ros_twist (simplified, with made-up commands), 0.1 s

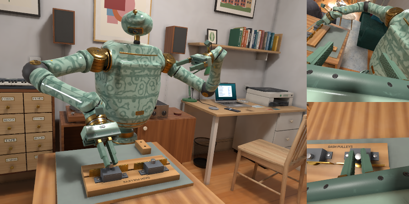R 589 -424 81, 75 -2 -66, -3 -100 0, 14. L 377 90 359, -24 -91 -33, -97 21 10, 110. Camera 1118 -725 403, -74 63 -21, 63 77 8

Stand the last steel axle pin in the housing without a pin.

right_twist: {linear: {x: 0.001, y: 0.000, z: 0.000}, angular: {x: 0.00, y: 0.00, z: 0.00}}
right_gripper: {position: 0.028}
left_twist: {linear: {x: 0.000, y: 0.000, z: 0.000}, angular: {x: 0.00, y: 0.00, z: 0.00}}
left_gripper: {position: 0.110}
